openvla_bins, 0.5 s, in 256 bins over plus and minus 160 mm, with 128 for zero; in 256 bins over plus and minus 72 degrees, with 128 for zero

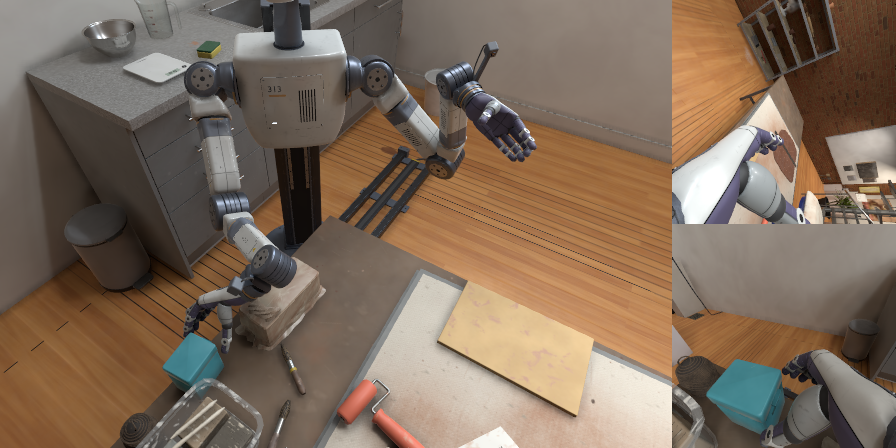R -274 245 850, -24 96 15, -92 -28 29, 80, tips 15 2 126, 21 95 126, 4 98 125, -12 99 122, -28 99 105. L 347 -183 811, -19 63 -75, -89 -44 -14, 96, tips 15 12 123, 21 -106 124, 4 -106 125, -13 -107 122, -28 -104 102. Base. Camera 852, 0 -69 -73

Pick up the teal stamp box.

119 161 133 128 129 129 228 128 126 127 128 129 128 128 127 128 128 127 128 128 128 128 128 128 128 128 128 128 255 128 128 128 128 128 128 128 128 128 128 128 128 128 128 128 128 128 128
